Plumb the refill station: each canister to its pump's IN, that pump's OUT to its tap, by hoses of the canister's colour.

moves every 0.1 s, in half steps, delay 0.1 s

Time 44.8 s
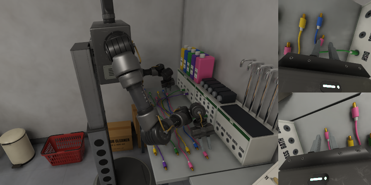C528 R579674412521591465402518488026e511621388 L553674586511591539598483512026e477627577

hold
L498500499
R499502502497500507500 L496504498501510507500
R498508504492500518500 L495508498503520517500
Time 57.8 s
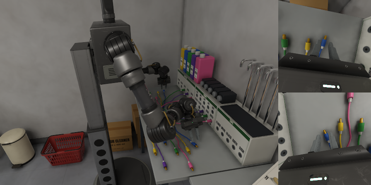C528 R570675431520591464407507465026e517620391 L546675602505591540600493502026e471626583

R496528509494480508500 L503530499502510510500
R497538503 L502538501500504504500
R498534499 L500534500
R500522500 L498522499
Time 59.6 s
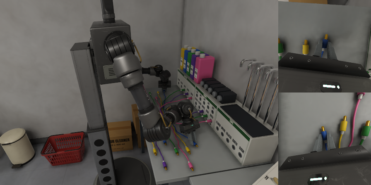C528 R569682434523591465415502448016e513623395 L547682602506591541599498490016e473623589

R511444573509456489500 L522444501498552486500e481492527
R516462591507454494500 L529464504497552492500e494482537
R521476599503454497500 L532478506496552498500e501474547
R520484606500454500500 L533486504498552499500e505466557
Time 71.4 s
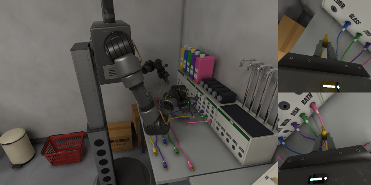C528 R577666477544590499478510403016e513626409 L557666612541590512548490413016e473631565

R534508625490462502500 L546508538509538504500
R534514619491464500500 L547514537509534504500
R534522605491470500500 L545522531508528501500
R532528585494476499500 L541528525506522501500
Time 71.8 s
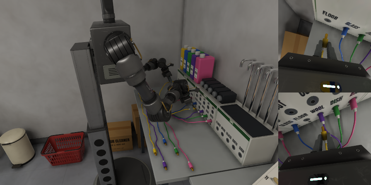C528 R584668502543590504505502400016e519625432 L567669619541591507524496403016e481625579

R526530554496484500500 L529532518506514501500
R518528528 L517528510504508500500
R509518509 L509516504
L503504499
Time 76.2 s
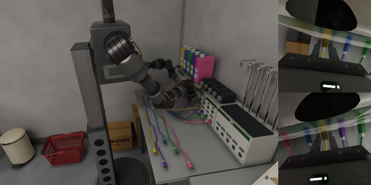C528 R597674514542591507515500401026e526617450 L581674624541591506514500401026e491616591

R478458466504510500500 L459458484496486498500
R480466438508518501500 L439466475492472499500
R476472408510528502500 L417472460489460500500
R473478389512534503500 L398478454487450499500
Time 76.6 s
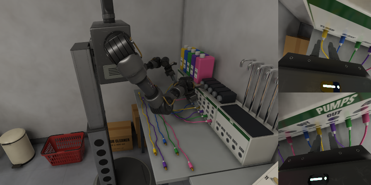C528 R592666506542591506507504400026e523621442 L571666620542591508527496404026e486621584

R473488385513536501500 L392486453488446497500
R474496387513536501500 L393496456488444497500
R475500395511536500500 L398500459490444498500
R477502400509538500500 L403502461490444498500
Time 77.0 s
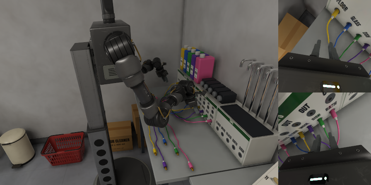C528 R587663482542591504482513403026e515627425 L550663611540590516560487421026e476630560

R480502403504538500500 L410502462495444498500
R482504409504536500500 L418504463496444498500
R482504413502536501500 L419506466496444498500
R480506417502538501500 L423506466496444498500
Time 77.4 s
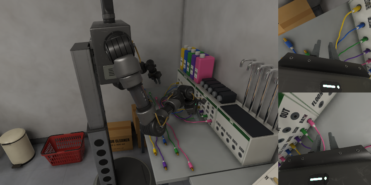C528 R583664463542591498457518411026e509628410 L532663603532591527586484451026e454634555

R481506419502538501500 L427508467496446498500e408482573
R484508423501536503500 L431508469498446499500e434480560
R485508425499536502500 L433510470498444499500e453482542
R485510430499538502500 L436510471497444501500e466488526
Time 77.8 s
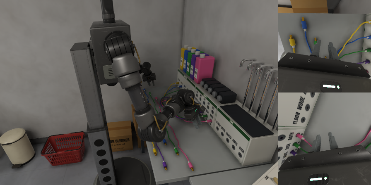C528 R579665447540591488435518426026e507626398 L516664597521591537598482488026e433631570

R487510437500538500500 L442512474497446501500e478492510
R487512446502536501500 L446512478497446501500e486498498
R489512456500532500500 L457514483499450502500e494500493
R492512470499526502500 L473514488500460500500e502502490
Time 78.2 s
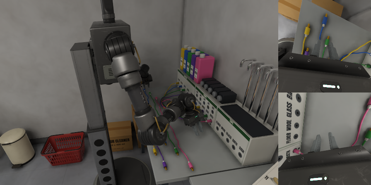C528 R576667435535591479419518445026e507623390 L505667591506591540595482526026e427629574

R499510482500518500500 L485510493500470500500e508502493
R501510494500512500500 L495508498500482500500
L498504499499492502500
hold
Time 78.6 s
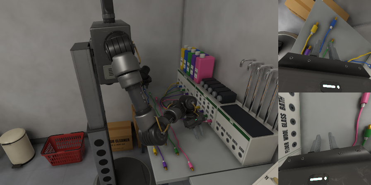C528 R576669431532591474412518455026e508622389 L502669590498591541588482543026e428629572

hold
hold
hold
B501500497
B501500485
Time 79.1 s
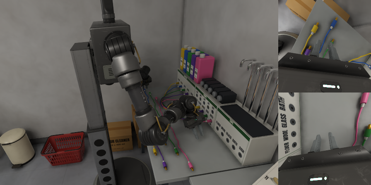C528 R576669431532591474412518455026e508622389 L502669590498591541588483544026e429629572

B500500468
R499500497 L503500499 B500500452
B500500442
R497500497 B500500437
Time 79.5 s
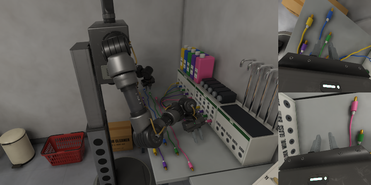C528 R571669421529591471409518463026e500622384 L511669585501591540592483536026e436629573

B500500439
L500500500 B500500448
B500500464
L499500502 B500500482
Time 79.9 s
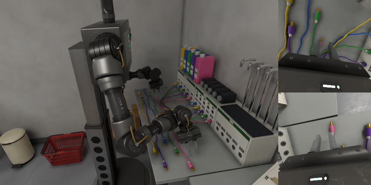C528 R558669399524591467404518479026e482622376 L528669572508591540597483519026e453629574

R501500503
R503500503 L498500504
hold
hold
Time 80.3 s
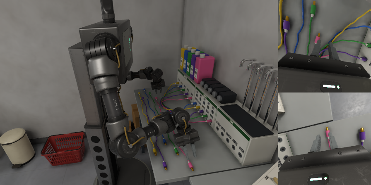C528 R555669396523591466403518483026e478622375 L531669570509591540597483516026e455629574

hold
R500508500495502511500 L490508498502508510500
R500516500491504520500 L480518500504516521500
R500528500489506524500 L477532498504518526500
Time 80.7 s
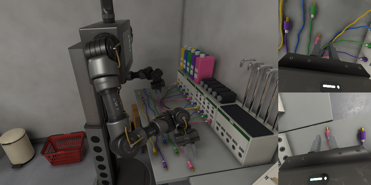C528 R555670396521591465403515483026e480622376 L530669570508591540598485514026e455629573

R500540500490506522500 L480542500505516522500
R497550501 L487550499505510513500
R498550499498500505500 L496552500502504505500
R498540499 L497540501
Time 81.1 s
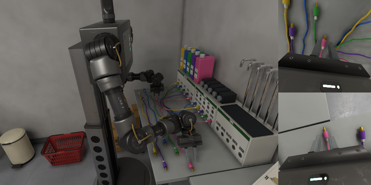C528 R555677396506591458401500486026e486623382 L526677570499590543600500503026e456629574

R500526500 L498528499
R500514500
hold
hold
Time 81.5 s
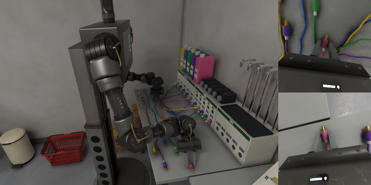C528 R555684396506591458401500485026e485625385 L526684570499590543600500503026e458629577

R499500502500500500474 L498500499500500500474
hold
R500500500 L500502500
hold
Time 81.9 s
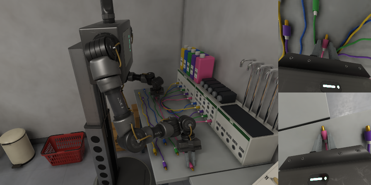C528 R555684396506591458401500485017e485625385 L526684569499590543600500503018e458629577

hold
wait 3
R498500499
hold
hold
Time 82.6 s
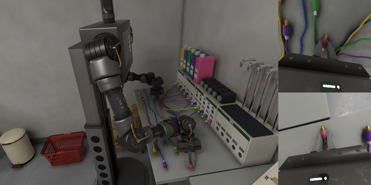C528 R555684396506591458401500485016e485625385 L526684569499590543600500503017e458629577

hold
R509464504502480490500 L513460486498518490500
R519430506505460480500 L529418469497538481500e484494510
R529426509506446481500 L544406452497550481500e498500499
R538444513506444487500 L555418437498552486500e520510480
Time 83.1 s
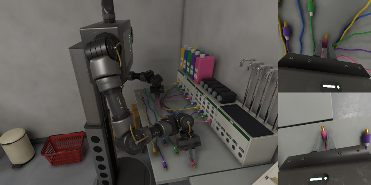C528 R557677397517590461404506472016e482623379 L529676567510591541599494491017e457628578

R549464518503442493500 L568434423498554490500e540518461
R557474519502442495500 L577444416498554495500e552520447
R560484518502442496500 L582452410498554499500
R558488517501442498500 L583454403500554500500
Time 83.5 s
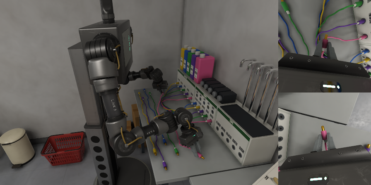C528 R566668400536590475423513437016e475628386 L541662552530590532588486455017e463631572

R555492518497442501500 L581458398502552501500
R553494519497446501500 L578464395502550501500
R553496519496450500500 L578472390501546503500
R550498520496454500500 L575478387503542503500
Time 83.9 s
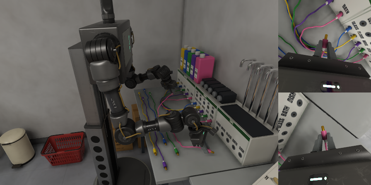C528 R577666404543590491454513412016e478632409 L558653532539590520566488426017e479633557

R548500519495460502500 L571484385504538502500e586484431
R546500519495464502500 L569488382504536502500
R543502517493466501500 L563496384505532502500
R540506518493468501500 L561500383505528502500
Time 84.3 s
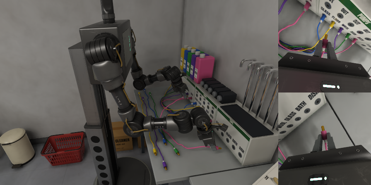C528 R587666408543590501482509402016e488630417 L573650508542590511543491410017e497630543

R540510518491472500500 L563506384505526502500
R541514516492474499500 L562510386505526502500
R540520514494476499500 L558520399505524502500
R537526515496480500500 L551526416504520502500
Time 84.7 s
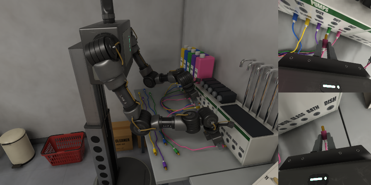C528 R596668411542591504503503400016e496627415 L586651484542590508525498403017e517621533

R530528511496486500500 L538530449502512501500
R521526507 L524528476500506500500
R510516502 L512518492
hold
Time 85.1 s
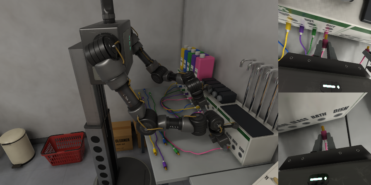C528 R603674413541591506514500401016e503624412 L595656472542591507515501401017e530611529

hold
hold
R498500499500498500500
hold
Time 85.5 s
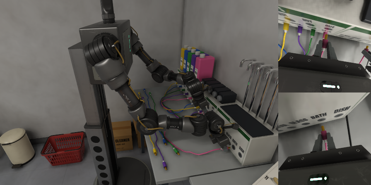C528 R603675414542591506514500401016e503624412 L595657472542591506514500401017e531610529

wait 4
L498500499
hold
hold
hold
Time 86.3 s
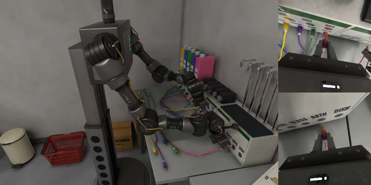C528 R603675413542591506515500401016e503624412 L595657471542591506515500401017e530610529

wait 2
R511498500 L511498500
R521498503500502500500 L520498500
R523498502 L522498501
R519500502 L517500501
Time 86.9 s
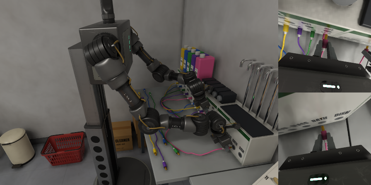C528 R605675414542591506514500401016e505622412 L598657472542591506515500401017e532609529

R514498502 L514500502
R512500503 L514500502
R514498504 L514500502
R518498504 L519498502
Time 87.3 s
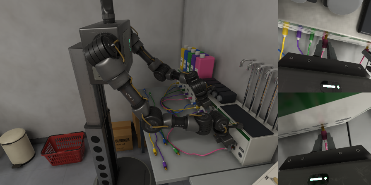C528 R608675414541591506514500401016e508621412 L601657472542591506515500401017e534607529

R526498505 L525498503
R533498504 L531498503e522478499
R533498504 L533498504
R537498506 L538498504
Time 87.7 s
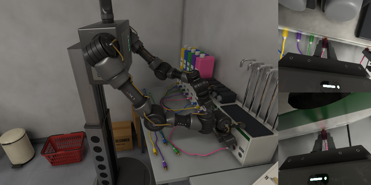C528 R610675414540592506514500401016e512618412 L603657472540591506514501401017e536605528

R535500505501500494500 L534498502
R527498503 L528498502
R514498502 L515498500
R502498501 L503498499
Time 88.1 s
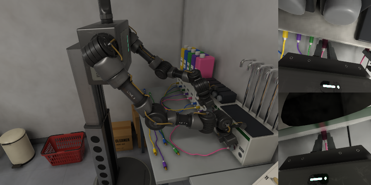C528 R611675414540591506514500401016e514616411 L604657472540591507514501401017e538603527

R500498500 L501498498
hold
hold
R500500500500500500500
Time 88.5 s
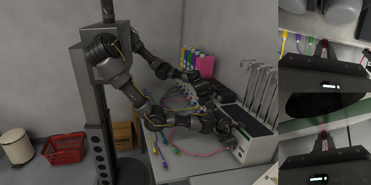C528 R611675414542591506514500401016e512619412 L604657472541591506515500401017e536605528

hold
L503498499
hold
R498500499500500500510 L503498499498500499510
hold
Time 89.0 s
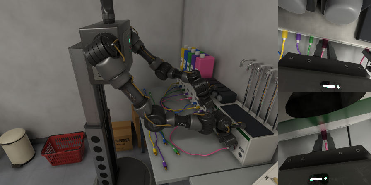C528 R611675414542591506514500401016e512619412 L604657472541591506515500401017e536605528

hold
hold
R499498502 L498498499
R493482501 L490482498
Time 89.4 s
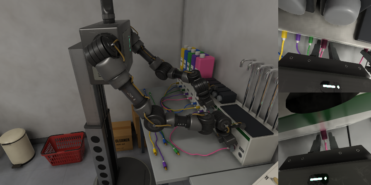C528 R611675414542591506514500401026e511619411 L604657472542591506515499401027e536605528

R483462499 L478464499
R471458500503506499500 L467462520500494500500
R463468503504512500500 L454472549497488501500
R454476505506520501500 L441482579494480499500
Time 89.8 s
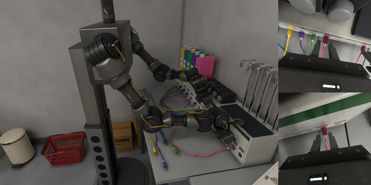C528 R607669414542591506511501401026e508621413 L599651474541591506517499401027e533608528

R444478508507524503500 L430488598492476499500
R439484508508526501500 L421496607494472499500
R440490506508526501500 L421500607494472499500
R440498506508526501500 L421506607495470498500e397550535
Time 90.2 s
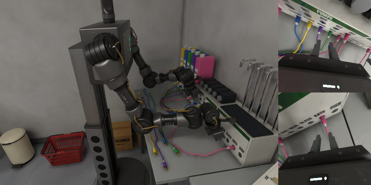C528 R596664416542591504495506400026e498626417 L585648494541591507533493406027e514623534

R443500505508528501500 L424510606495470498500e400540538
R441502504507530499500 L423514608494470499500
R441502504507530499500 L426514607494470499500
R441504504506530501500 L423516608496468498500
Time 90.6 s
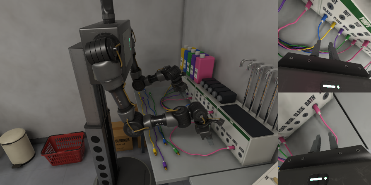C528 R584664416543590500475512404026e486631417 L569650515540591511551487415027e493631541

R443504505506532501500 L423518608497466497500
R445506506504534500500 L424522606496464498500e408506559
R445508506504534500500 L426524605496464498500e407498555
R443508505504536500500 L426526607498462499500
